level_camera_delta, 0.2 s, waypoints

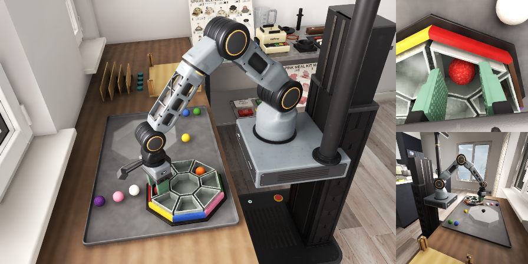R -159 699 674, 0 100 0, -62 0 79, 40. Base. Camera 753, -3 59 80, 100 5 0

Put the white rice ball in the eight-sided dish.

R468479505500511500500 B500500500
